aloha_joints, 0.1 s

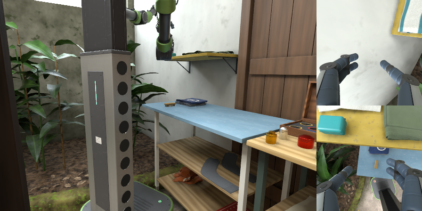R joints -38 37 119 10 -110 138, 532 96 1282, 41 -8 -91, -21 -98 0, 79, tips 0 -48 146, 12 47 147, -12 47 147. L joints 11 87 37 10 -108 -27, 897 305 1461, 79 -29 -53, -50 19 -85, 50, tips 0 34 145, 12 -33 147, -12 -33 146. Torso joints 727. Base. Camera -712 -794 1073, 78 60 -18, 61 -79 0
[0.198, 1.510, 0.649, 0.169, -1.883, -0.479, 0.40, 0.000, 0.034, 0.145, 0.012, -0.033, 0.147, -0.012, -0.033, 0.146, -0.661, 0.638, 2.075, 0.182, -1.915, 2.414, 0.62, 0.000, -0.048, 0.146, 0.012, 0.047, 0.147, -0.012, 0.047, 0.147, 0.727, 0.000, 0.000, 0.000]

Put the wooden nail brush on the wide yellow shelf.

[0.197, 1.512, 0.643, 0.168, -1.880, -0.479, 0.40, 0.000, 0.034, 0.145, 0.012, -0.033, 0.147, -0.012, -0.033, 0.146, -0.665, 0.499, 2.152, 0.164, -1.873, 2.462, 0.61, 0.000, -0.045, 0.146, 0.012, 0.045, 0.147, -0.012, 0.045, 0.147, 0.727, 0.000, 0.000, 0.000]
